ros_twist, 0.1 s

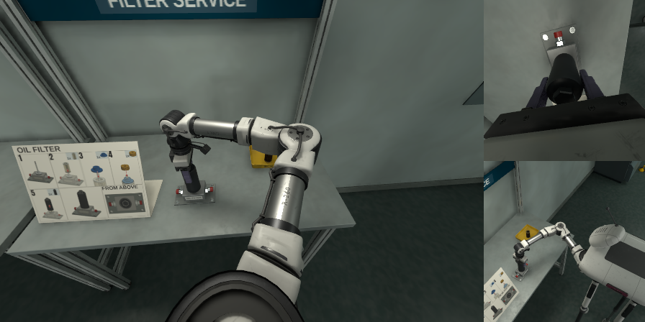R 731 153 139, 0 0 -100, -100 0 0, 58. Base. Head -5 44. Camera 251 -7 661, 71 -6 -70, -9 -100 0

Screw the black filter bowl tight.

twist: {linear: {x: 0.000, y: 0.000, z: 0.000}, angular: {x: 0.00, y: 0.00, z: 0.00}}
gripper: {position: 0.073}
cmd_vel: {linear: {x: 0.000, y: 0.000}, angular: {z: 0.00}}
head: {pan: 0.00, tilt: 0.00}
